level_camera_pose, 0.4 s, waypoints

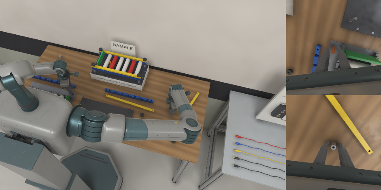R 208 1413 733, 0 100 0, 12 0 -99, 34. L -480 1381 871, 0 100 0, 12 0 -99, 26. Base. Camera 2235, 1 86 52, 100 -1 0
R552853433500600500512500401034 L380845468500600500512500401026 B500500500

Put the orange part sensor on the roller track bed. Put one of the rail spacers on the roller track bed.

R552853433500600500512500401000 L380845468500600500512500401000
